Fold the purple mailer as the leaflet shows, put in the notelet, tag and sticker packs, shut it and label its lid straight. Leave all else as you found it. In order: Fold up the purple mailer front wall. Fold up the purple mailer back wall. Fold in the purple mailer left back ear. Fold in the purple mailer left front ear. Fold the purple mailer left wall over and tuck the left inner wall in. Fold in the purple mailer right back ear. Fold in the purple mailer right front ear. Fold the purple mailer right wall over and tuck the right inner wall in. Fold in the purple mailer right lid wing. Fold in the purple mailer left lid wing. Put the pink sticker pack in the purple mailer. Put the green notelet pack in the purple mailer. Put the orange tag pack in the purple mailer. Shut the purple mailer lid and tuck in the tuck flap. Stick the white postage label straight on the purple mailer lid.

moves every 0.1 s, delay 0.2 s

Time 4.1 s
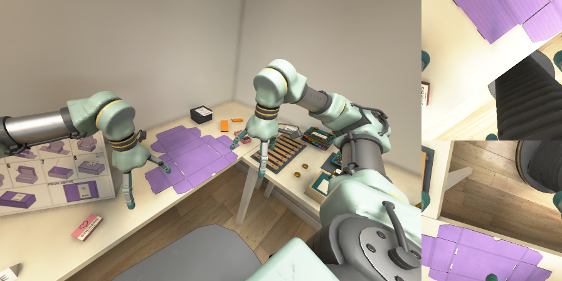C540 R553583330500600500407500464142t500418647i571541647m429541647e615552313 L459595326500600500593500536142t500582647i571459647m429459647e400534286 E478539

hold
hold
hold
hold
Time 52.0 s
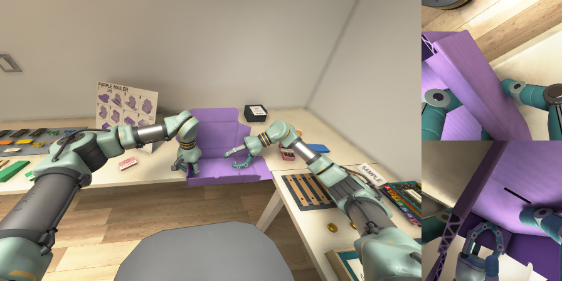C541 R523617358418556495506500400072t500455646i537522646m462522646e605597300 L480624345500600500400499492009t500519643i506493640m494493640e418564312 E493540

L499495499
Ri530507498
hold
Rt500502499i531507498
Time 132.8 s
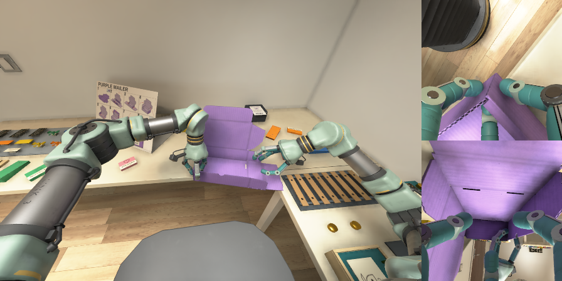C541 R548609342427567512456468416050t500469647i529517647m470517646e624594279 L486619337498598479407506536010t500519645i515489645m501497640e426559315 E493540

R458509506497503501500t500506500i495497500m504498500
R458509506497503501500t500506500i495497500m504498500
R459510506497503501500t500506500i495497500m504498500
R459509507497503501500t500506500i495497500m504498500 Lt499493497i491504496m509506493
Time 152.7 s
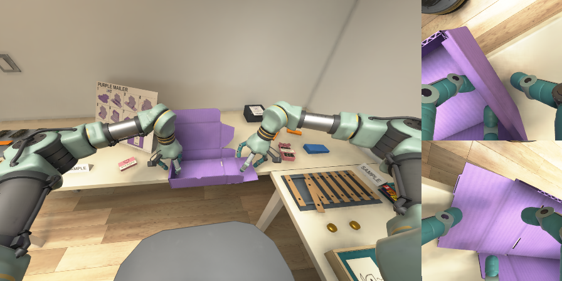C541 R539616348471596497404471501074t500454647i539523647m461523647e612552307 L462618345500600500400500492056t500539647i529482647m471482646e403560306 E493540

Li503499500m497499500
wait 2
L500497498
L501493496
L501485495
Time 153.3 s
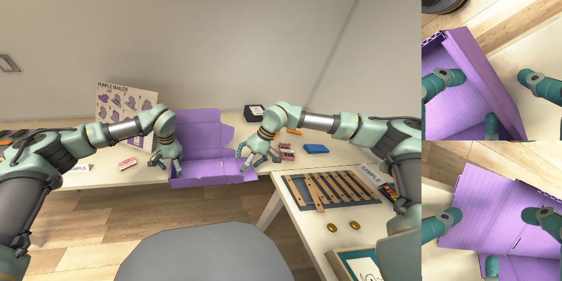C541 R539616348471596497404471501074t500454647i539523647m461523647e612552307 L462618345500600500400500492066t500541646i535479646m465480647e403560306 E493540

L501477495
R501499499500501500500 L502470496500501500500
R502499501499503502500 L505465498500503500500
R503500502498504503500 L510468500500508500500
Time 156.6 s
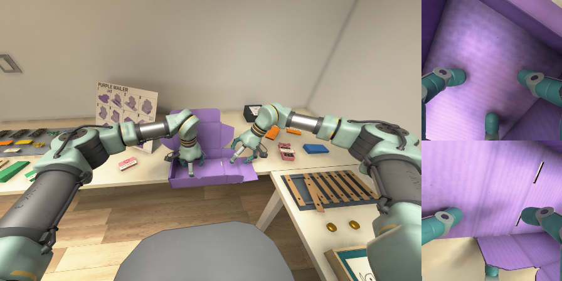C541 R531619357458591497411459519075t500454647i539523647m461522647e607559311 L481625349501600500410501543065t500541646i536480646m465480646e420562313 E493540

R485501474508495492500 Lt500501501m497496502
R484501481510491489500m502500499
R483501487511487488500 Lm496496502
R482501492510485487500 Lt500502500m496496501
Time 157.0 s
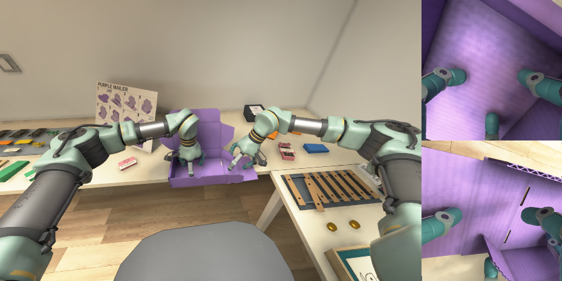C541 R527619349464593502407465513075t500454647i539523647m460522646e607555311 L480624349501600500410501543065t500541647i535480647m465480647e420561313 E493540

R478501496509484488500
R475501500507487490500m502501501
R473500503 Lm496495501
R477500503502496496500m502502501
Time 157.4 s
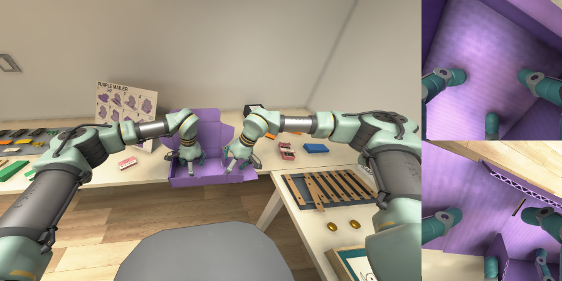C541 R522619347476597507403476495074t500454647i539523647m461521646e600551316 L481624349501600499410501543066t500541647i535480647m465480646e420561313 E493540

Lm495495501
R492499501m500502500 Li502498501
Rm499502500
hold
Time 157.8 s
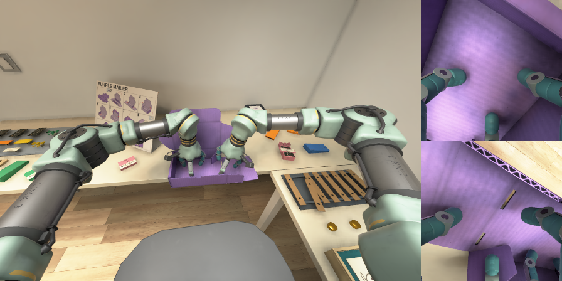C541 R516620348479597508402480492073t500454647i539523647m463522647e594550320 L481624349501600499410501543066t500541647i535479647m465480646e420561313 E493540

Rm498502500 Li502498501
hold
R504499498m497502500
R513499496499500500500 Lm495495502
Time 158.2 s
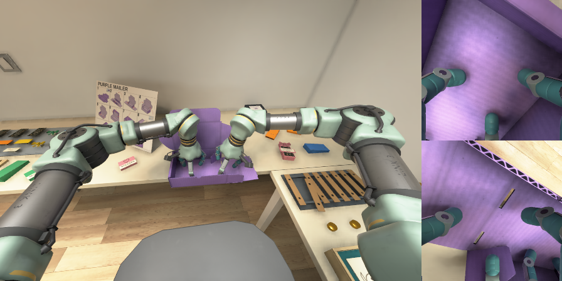C541 R516620348479597508402480492073t500454647i539523647m463523647e593550320 L481624349501600500410501543066t500541647i535479646m465480646e420561313 E493540

R528499497497500502500
R544498500493499503500m497500500 Lm494495502
R556497504491499504500m498500499 Li503498502
R563496504492499504500m500499500
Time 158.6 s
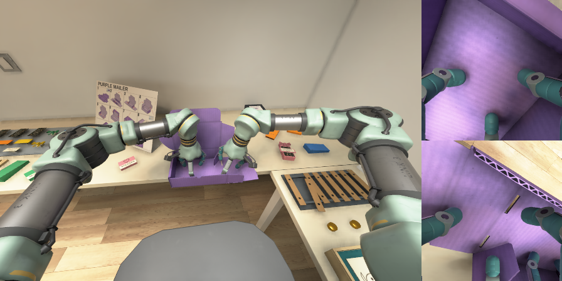C541 R523619347478597505403478492075t500454647i539523647m461524647e600551317 L481624349501600500410501543066t500541646i535479646m465480646e420561313 E493540

R557495495496499503500
R545495481502500502500m501499500
R529496470505500501500e534497470
R516497466507501500500
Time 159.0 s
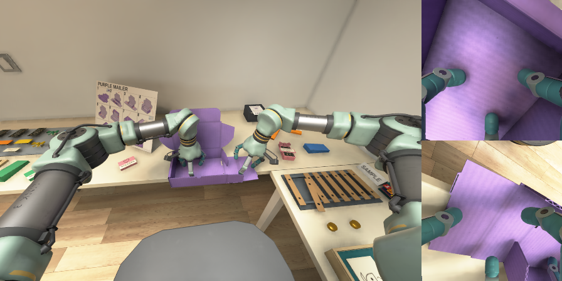C541 R540618346474597500404474492075t500454647i539523647m461523647e613551307 L480624349501600500410501543066t500541647i535479646m465480646e419561313 E493540

R501498471505501500500 Lm493494502
R487499481
R476500492
R468500501
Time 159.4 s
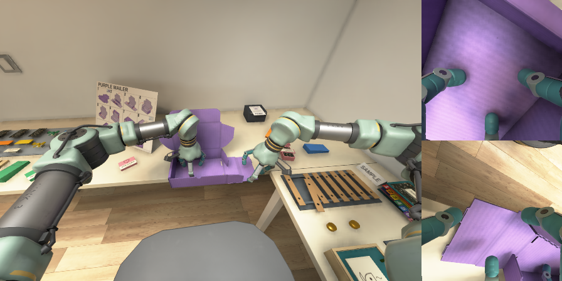C541 R543618338474596506404474492075t500454647i539523647m461523646e619551301 L480625349501600500410501543066t500542647i535479646m465480646e419562313 E493540

R470500511
R477500522 Li504498502
R481501528
R478502528501500500500
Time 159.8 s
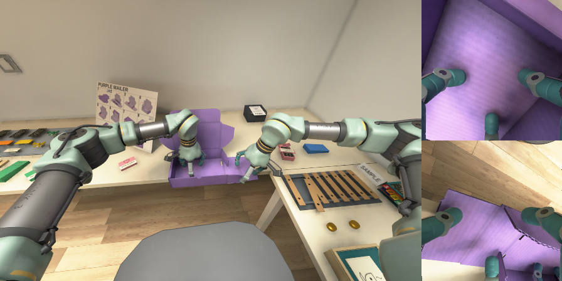C541 R535619340474596506404474492075t500454647i539523647m461523646e613552307 L481625349501600500410501543066t500541647i535479646m465480646e420562313 E493540

R471503523
R465503517 Lm492494502
R461503510500500500500i498502500 Li504497502
R460502504
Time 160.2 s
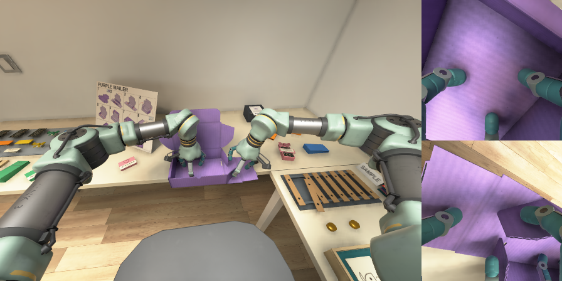C541 R527620348474596506404474491074t500454647i540521647m461523646e605553313 L480625349501600500410501543066t500542647i535480646m465480646e420562313 E493540

R462501499499500500500e467499518 Lm492493502
R465501497i499503500
R477500497498500500500i500503500 Lt500500501
R495499499498500500500i501503500 Li505497502
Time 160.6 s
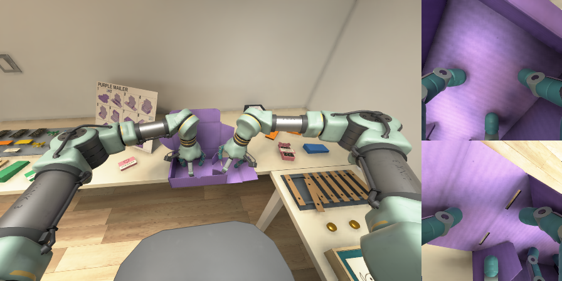C541 R516620349474596505404474491072t500454647i537522647m461521646e595552319 L480624349501600500410501543066t500542647i535479647m465480647e420561313 E493540

R517498501497500500500i502502500m499502500
R537498503496500499500 Lt500501500m492494501
R551498501495499500500i503500500 L500510498500500501500m493495501
R558497495495499501500 Lm494496501
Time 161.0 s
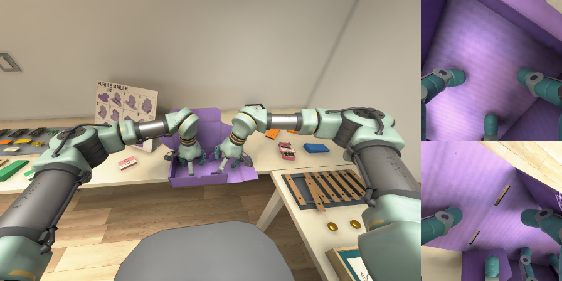C541 R518619349474596503404474492073t500455647i538524647m462523646e597552318 L481624349501600500410501543068t500541647i535479647m463477647e420561313 E493540

R559497486496499503500i501499500 Lt500501500i505498502m495497501
R556496476497500506500i500499500m500499500 Lm496498501
R547500473498500507500
R535507476499500508500 Lm497499501
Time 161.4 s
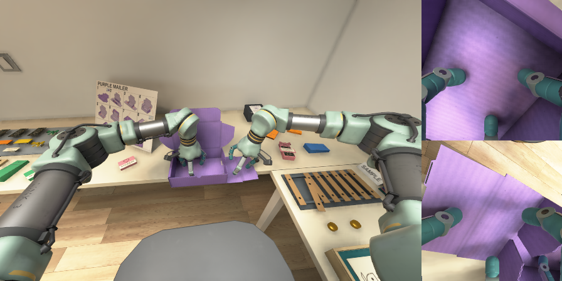C541 R535619346471596498405471492075t500455647i540523647m461523646e611552309 L481624349501600500410501543069t500542647i536480647m462477647e420561313 E493540

R522514483499500507500
R512520491499500506500 Lm498499501
R501519495499500505500 Lm499499501
R491513498 Lt500500499i505496501
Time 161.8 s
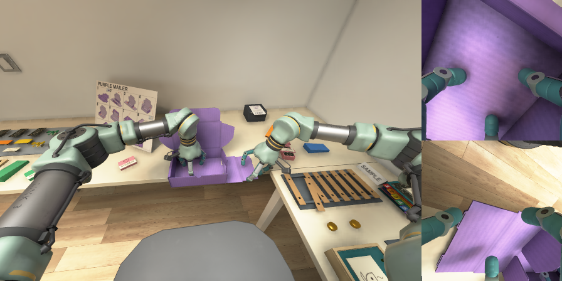C541 R544622340463593497407463493075t500455647i539523647m461523646e621556299 L481624349501600500410501543069t500542647i536480647m462478647e419561313 E493540

R483502498500500501500 Lm500500501
R480491498500500499500e489493512 Li504496501
R481478498
R485465498500500498500 Lt500499501m500501501
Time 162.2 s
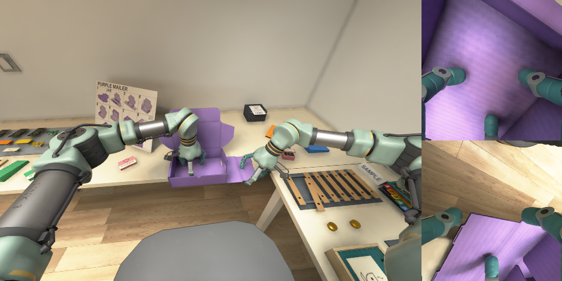C541 R541625339461592497408461493075t500454647i539523647m461523646e620558300 L481624349501600500410501543069t500542646i537480646m463478647e419561313 E493540

R485457498t500502500
R483452498 Li503496502
R479452498t500504500 Lt500496499i495501500m505504499
R474454497t500504500 L498510497t500492498i489505498m511507497
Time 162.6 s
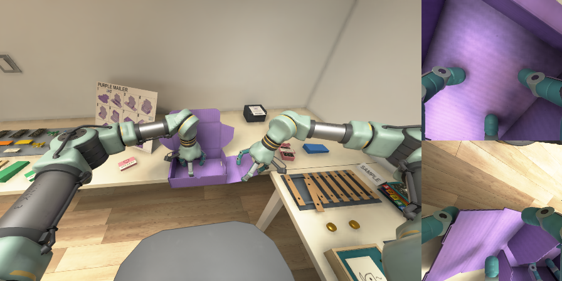C541 R536614339463593497407463493076t500453647i539523647m461523646e617553303 L480625349501600500410501543069t500542647i537480646m463478647e419562313 E493540

R469458497 Lt500489498i486507497m514509497
R465461496t500503500 Lt500493499i488505498m512506498
R464467496 Lt500498500i495503500m503501500
R467474497 Lt500501501i502499501m497498501
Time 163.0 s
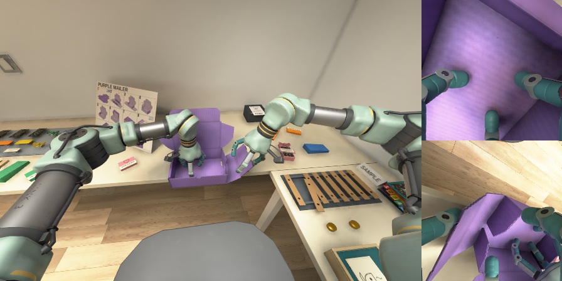C541 R528601338463593497407463493074t500455647i539523647m461523646e612546307 L480625349500600500410500543049t500535645i527484644m474485644e420562313 E493540

R480483497500500499500 Lt500502501i504497502m495497502
R498491498500500498500 Lt500503501i506497502m494497502
R519498498500501496500 Li506496502m493496502
R538503498500502493500 Lt500504501i507496502
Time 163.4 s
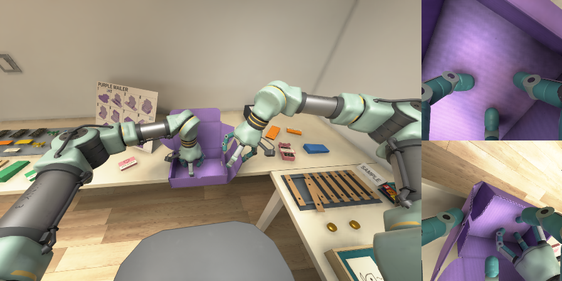C541 R521595337464593497407464493074t500456647i539523647m461523646e607543311 L480625349499600501410499543048t500536645i527485644m474485644e420562313 E493540

R551507497500504491500e526494478
R559509495500505489500t500500499 Lm493496502
R561512493499507488500 Lt500504502
R560513490499508487500t500498500 Li506496503
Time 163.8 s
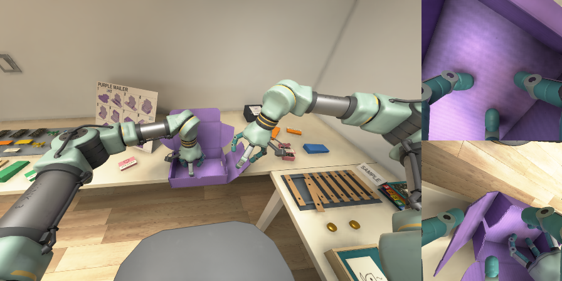C541 R535597336471596498404471496073t500457647i539523647m461523646e614541305 L480625349500600501410499543051t500537645i528485644m472485644e420562313 E493540

R553513490499507488500 Lm494496502
R543510491499506490500 Li506496502
R529507494500504493500 Lm495496502
R516504496500503496500
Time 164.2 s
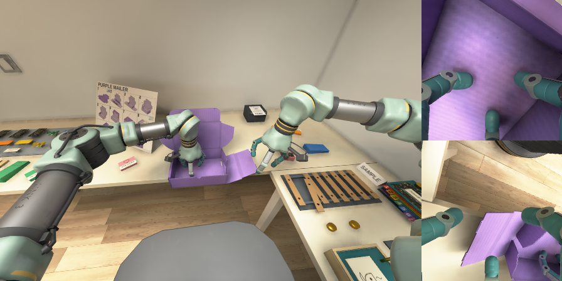C541 R552601334483599499402483504074t500455646i539523647m461523646e621541297 L480625349500600501410499543054t500537646i529484644m470484645e420562313 E493540

hold
hold
hold
hold
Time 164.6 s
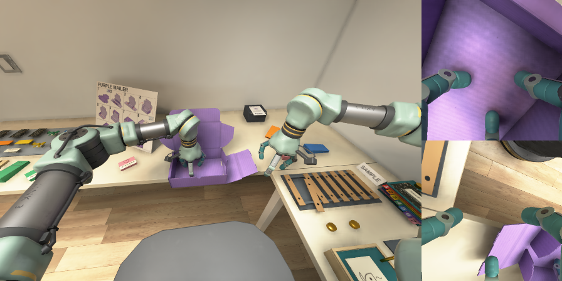C541 R557602333486599499401486506074t500455647i539523647m461523646e623542295 L480625349500600501410500543056t500537646i531483645m469482645e420562313 E493540

R501510499
R502521499
R505535499
R505543498
R499544498500499503500
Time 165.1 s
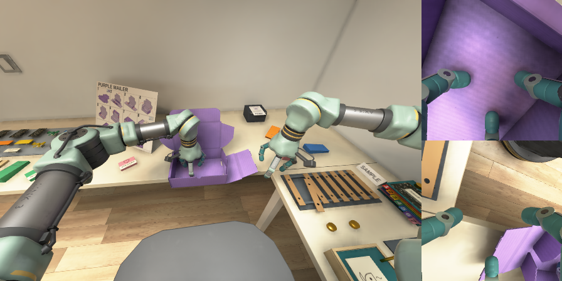C541 R557607333486599499401486506074t500455647i539523647m461523646e624544295 L481625349500600501410500543057t500537646i531483645m468482645e420562313 E493540

R491539497499499507500e501521501
R481521497499500514500e502516498
R474502497498500519500e506514494
R472483497498500523500e508510490
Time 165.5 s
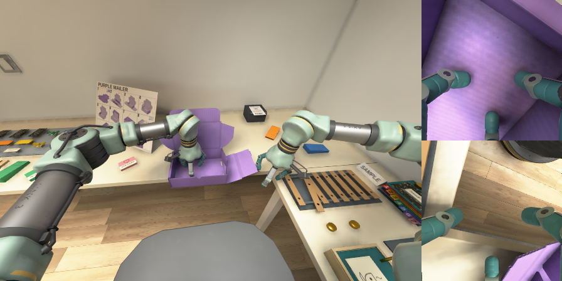C541 R556619332480598498402481506074t500455647i539523647m461522646e625550294 L480625349500600501410500543057t500537646i531483645m468482645e420562313 E493540

R471472496498500524500e510507488
R466469496499500519500
R460471496499500513500m502502500
R454480496500500506500
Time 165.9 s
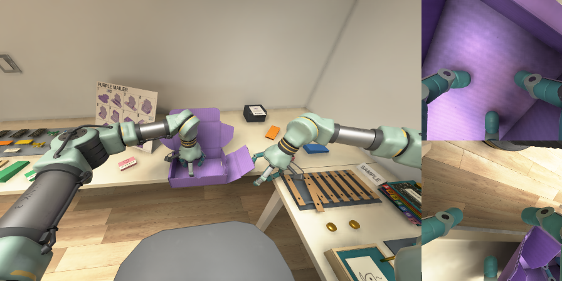C541 R546614331458591497409458507074t500455647i539523647m460522646e627553291 L480625349500600501410500543057t500537646i531483645m468482645e419562313 E493540

R453490496502500502500
R460498499509502499500m501501501
R470504502516504498500
R479506504521506498500
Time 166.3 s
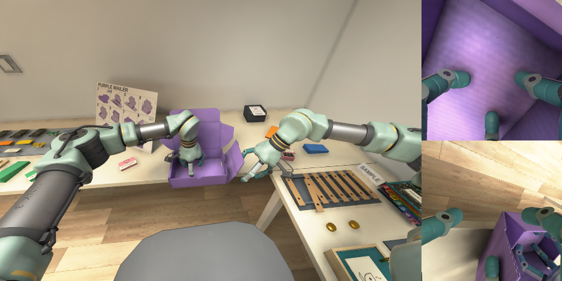C541 R533609331454589499412454506074t500455647i539523647m462522646e622553298 L480625349500600501410500543057t500537646i531483645m468482645e420562313 E493540

R484506506524506498500
R485506507524507497500m499502500
R485504508523507496500
R482500509518506493500m498502500e476504523
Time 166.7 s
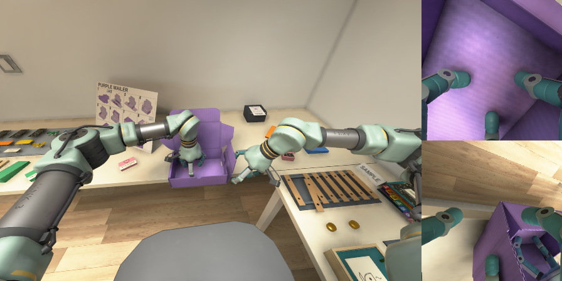C541 R527612333457588522410456501073t500455647i539523647m463522647e620554301 L480625349500600501410500543057t500537646i531483645m468482645e420562313 E493540

R479496509512504490500e466501530
R475493508507501490500m498503500e462502532
R472493505505498492500m498503500e464502529
R468495502502497495500e465505526
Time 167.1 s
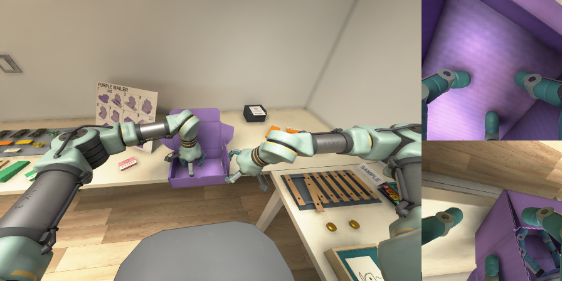C541 R522611336466586538407464500073t500455647i539523647m462521647e611554308 L480625349500600501410500543057t500537646i531483645m468482645e420562313 E493540

R465498500m496508500e465511523
R467502500495497498500m496515501
R473507500491497497500i498501500m497517501
R484507501490497497500i497501500m498511501
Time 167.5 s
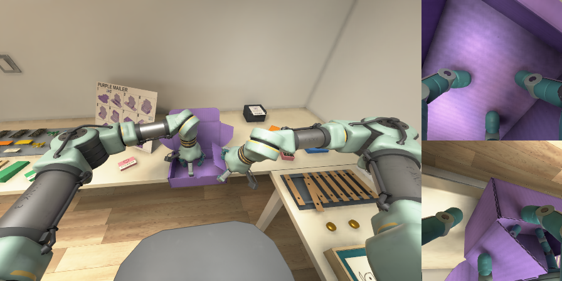C541 R513610337469587538405468497074t500455647i541521647m459518646e601556316 L480625349500600501410499543057t500538646i531484645m468483645e419562313 E493540

Ri497502500m500507501
Ri496502500m501503501
Rm502501501
Rm503499500
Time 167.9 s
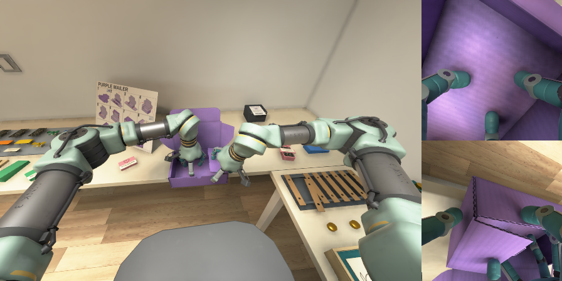C541 R510612337470590531405470498079t500455647i540522646m457529647e597557318 L481625349500600501410500543057t500537646i531483645m468482645e420562313 E493540

Rm504498500
R499501500t500504500i498501500m502497500
R501503500497494498500t500512500i499501500m509492500
R502506500493489495500i500501500m509492500
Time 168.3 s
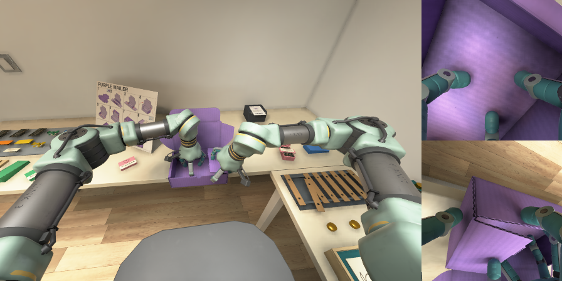C541 R510612337470591530405470497078t500456647i540522647m457528647e597557318 L481625349500600501410500543057t500537646i531483645m468482645e420562313 E493540

R503509500489487491500t500499500m509492500
R502511500486488487500m510492500
R501512499484489485500t500507498i492495499m507494498
R501511499484490485500t500524493i474485492m523486491
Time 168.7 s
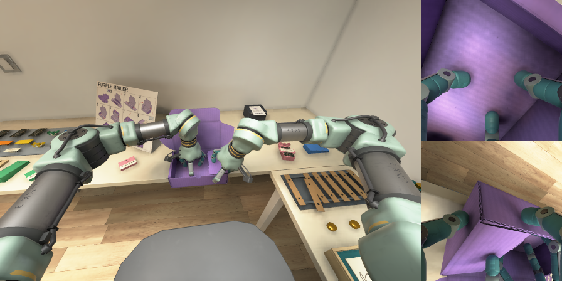C541 R511614337474595519404476489069t500460647i539523647m464521647e595556319 L481625349500600501410500543057t500537646i531483645m468482645e420562313 E493540

R501508499488493489500t500536486i461477481m537479480
Rt500534484i462478478m538478477
Rt500533484i467480480m521485488
R498501500t500526489i475480486m494498506
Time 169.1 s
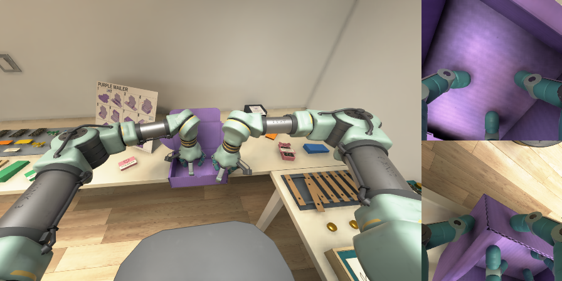C541 R512617336486599504402487483029t500473644i525517643m494507634e589553322 L481625349500600501410500543057t500537646i531483645m468482645e420562313 E493540

R497501500499500500500t500519493i483481492m476507515
Rt501513497i492484496m471510515
Rt501508498i497489498m479507508
Rt501506499i498496500m490503502
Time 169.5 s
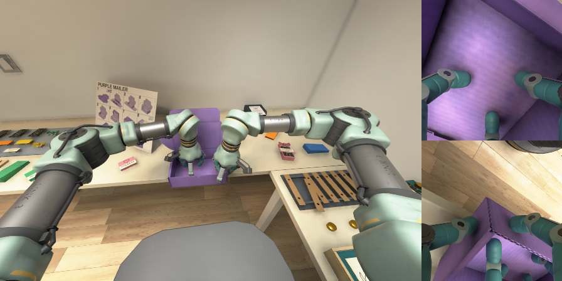C541 R512617336487599502402488482035t500474645i526513644m481512644e588553322 L480625349500600501410500543057t500537646i531483645m468482645e420562313 E493540

Rt500504499i499502501m497500500
Rt500503499i500505501m499499499
Ri500505501
hold
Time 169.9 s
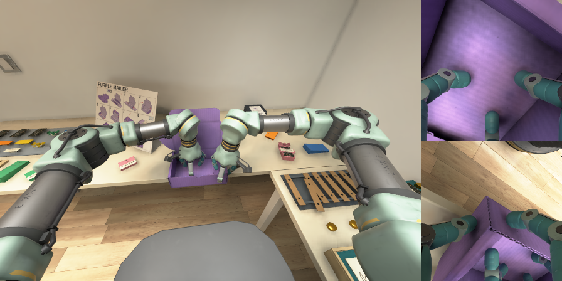C541 R512617336487599502402488482043t500472646i528512645m473516646e588553322 L480625349500600501410500543057t500537646i531483645m468482645e420562313 E493540

R499503498498499498500t500508498i495499499m504496499
R500504497495497495500t500513496i488494496m510493496
R501506496493495493500m511492496
R502507496492494492500t500514495i488493495m511493496
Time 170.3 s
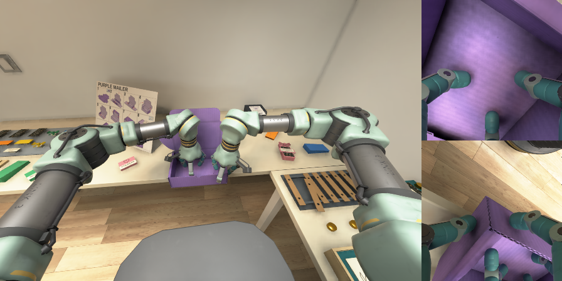C541 R512617336489599501402489482041t500473645i526515645m475514645e587552323 L480625349500600501410500543057t500537646i531483645m468482645e420562313 E493540

R502507496492493493500t500513496i489492496m505496499
R502506496493493494500i492493497m502497500
R502504496495494495500i493493497
R502503496497495496500
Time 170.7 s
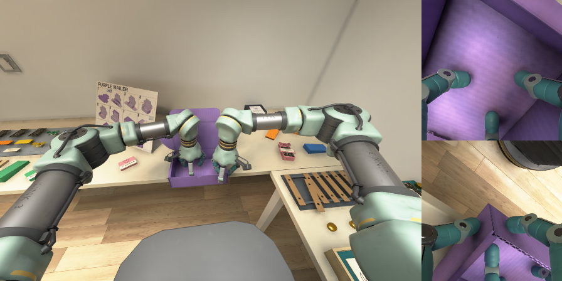C541 R514619335497600492403495475029t500478644i521512644m481511643e583551324 L481625349500600501410500543057t500537646i531483645m468482645e420562313 E493540

R502501496499497497500t500512496i492493497m505495498
R502500496501499499500
R502499496502500499500i493495498m507493497
R501498497503500500500
